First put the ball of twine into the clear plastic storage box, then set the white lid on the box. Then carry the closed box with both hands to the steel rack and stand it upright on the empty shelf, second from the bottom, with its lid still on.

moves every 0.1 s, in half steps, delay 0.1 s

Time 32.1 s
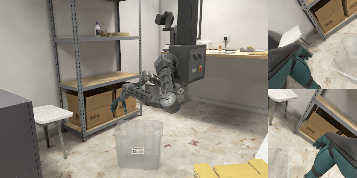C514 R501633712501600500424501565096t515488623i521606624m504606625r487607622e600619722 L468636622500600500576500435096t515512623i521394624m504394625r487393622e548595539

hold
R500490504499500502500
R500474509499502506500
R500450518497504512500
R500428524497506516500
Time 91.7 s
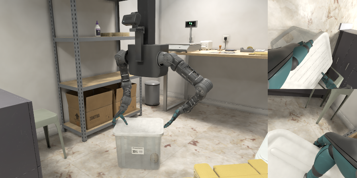C514 R466688677524596488404526513096t515491624i521603625m504603625r487603621e479619770 L559666672402481501518409537027t555396574i527357596m505351606r482358601e623592621

Rm499492501 Lm494503504
R518506504 L491498505m493503503r500497495
R511502501m500492501 L498502504m493502503r500497495
R499500497 L507506503m493501501r500497494
R487496498 L520502501m494500500r500497495
R479490501r501500500 L528490498m496502502r500497496
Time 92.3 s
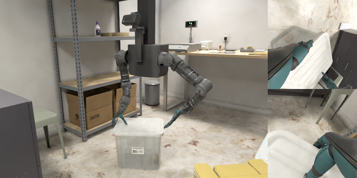C514 R465688677525596489405527513092t515491624i520597626m503599625r487602622e478619770 L561667672402479502520409537028t555396574i527357596m501350606r482355598e623593622

R484470501m501500500r501501500 L522468495m501498498r500500501
R493450501i501497501m500505500 L509450495m505497496r500501502
R499442502500498496500i501500500m500506500e495496511 L499446497500500500500m505496496
R502446505495496491500i501509499m500505500e490494515 L491452500500500496500m504498497
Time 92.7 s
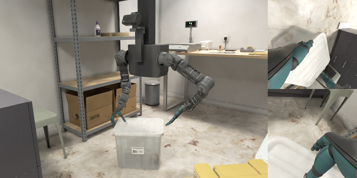C514 R462680677527596488405528513088t515491624i520589628m504599626r488603622e477619771 L564659671403478502521409536028t555396574i527357596m502348604r482355597e625588620

R503460508492496485500i501512497e491488523 L485470504500500491500
R504476511490496480500i501511497 L484490506499500488500
R504484511489494477500 L481500507499500488500
R506484510487494476500 L480502506500500487500
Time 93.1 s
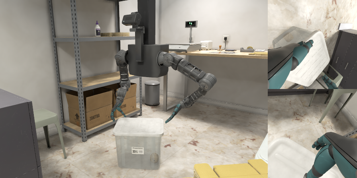C514 R464672679539591484409541508095t515491624i521600625m504602626r488603622e475616775 L561654672401485502515408537029t555396574i527357596m504347602r483355597e628583618

R506484510487494476500i500501500 L480502504498500486500
R506484510487494476500 L480500504498498486500
R506484510488494474500 L480500504500498487500
R506484510487492476500 L480502506500500487500
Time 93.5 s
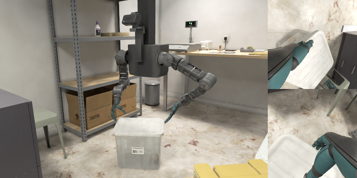C514 R466668680556580478418557499096t515491624i521602625m504602626r488603622e473613782 L557655673400495501505407537029t555396574i527357596m504347602r482355597e628582618

R506486510487492476500 L480502504500500487500e495504496
R507486508487494476500 L479500503500500487500
R507486508487494476500 L479500503498500486500
R507486508487494476500 L481500507498500486500
